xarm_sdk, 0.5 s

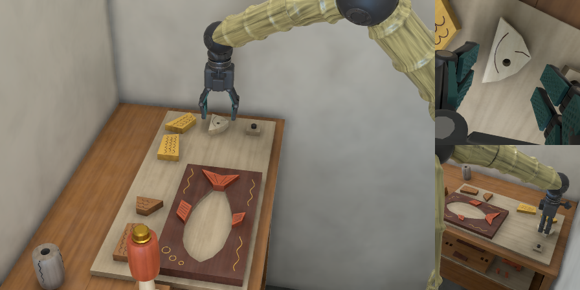R 539 -713 82, 0 0 -100, -86 51 0, 73. Base. Camera 1125 466 906, -36 -73 -58, -90 44 0
arm.set_servo_cartesian([539.1, -713.1, 81.9, -179.9, 0.1, -120.7])
arm.set_gripper_position(551)
base.move(0.0, 0.0, 0.0)

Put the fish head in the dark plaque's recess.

arm.set_servo_cartesian([536.9, -717.6, 77.3, -179.5, -0.1, -122.0])
